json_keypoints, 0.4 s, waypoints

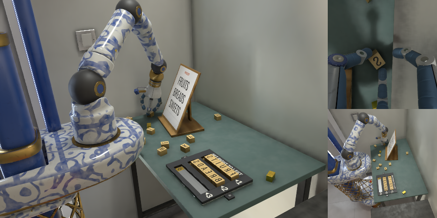R 402 359 35, -17 30 -94, 52 84 17, 44, tips 0 -30 146, 26 15 146, -26 16 147. Base. Camera -68 -804 523, 40 84 -36, 89 -46 -8
{"arm": {"points": [422.6, 323.6, 148.0, 385.4, 332.2, 29.8, 418.3, 386.0, 40.7], "thumb": [0.0, -29.7, 146.4], "index": [25.7, 14.8, 146.2], "middle": [-26.4, 15.8, 147.0]}, "base": [0.0, 0.0, 0.000]}

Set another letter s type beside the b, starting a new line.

{"arm": {"points": [420.7, 325.6, 140.6, 383.7, 334.5, 22.4, 416.5, 388.0, 33.4], "index": [25.7, 14.9, 146.1], "middle": [-26.4, 15.7, 147.0]}}
